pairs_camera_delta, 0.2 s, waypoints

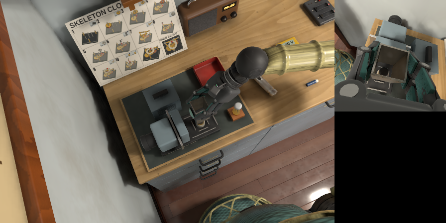R 102 -12 914, -56 52 65, -39 -85 35, 50. Camera 1086, -11 -34 -93

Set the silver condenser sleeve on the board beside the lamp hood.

position x=-1 y=-3 z=-7 rotation rx=-0.1 ry=-0.1 rz=+0.0 grip=-11
